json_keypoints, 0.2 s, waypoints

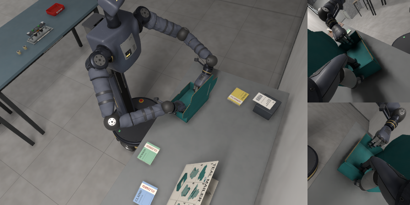R 480 -88 38, 2 -1 -100, 16 99 0, 5, tips 15 31 125, 23 52 125, 6 51 124, -10 44 54, -22 42 50. L 528 133 41, 2 -6 -100, 17 98 -6, 10, tips 16 -34 123, 23 -59 124, 6 -59 123, -10 -44 55, -22 -41 51. Base. Camera 837 -760 1255, -36 45 -82, 86 51 -10
{"right": {"points": [478.3, -87.4, 157.6, 478.2, -100.6, 37.6, 482.2, -75.5, 37.6], "thumb": [15.0, 30.8, 124.9], "index": [23.0, 51.6, 124.7], "middle": [5.6, 50.9, 124.1], "ring": [-10.0, 43.6, 54.4], "little": [-22.4, 41.9, 50.2]}, "left": {"points": [525.6, 140.6, 161.2, 530.6, 148.1, 40.6, 525.3, 118.2, 42.3], "thumb": [16.1, -33.6, 123.0], "index": [22.8, -59.1, 123.9], "middle": [5.9, -58.9, 123.1], "ring": [-10.0, -43.7, 54.7], "little": [-22.0, -41.5, 50.8]}, "base": [0.0, 0.0, 0.000]}

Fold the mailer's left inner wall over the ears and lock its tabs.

{"right": {"points": [477.2, -91.2, 151.5, 474.3, -101.2, 31.5, 477.5, -81.4, 31.5], "thumb": [15.0, 31.8, 124.9], "ring": [-9.9, 43.6, 56.0], "little": [-22.0, 41.9, 50.3]}, "left": {"points": [528.6, 141.1, 154.2, 529.5, 147.9, 33.7, 525.0, 121.7, 35.1], "thumb": [16.1, -35.7, 122.4], "index": [22.3, -57.9, 123.3], "middle": [5.9, -58.4, 122.6], "ring": [-10.1, -43.5, 56.0], "little": [-21.2, -40.8, 51.8]}}
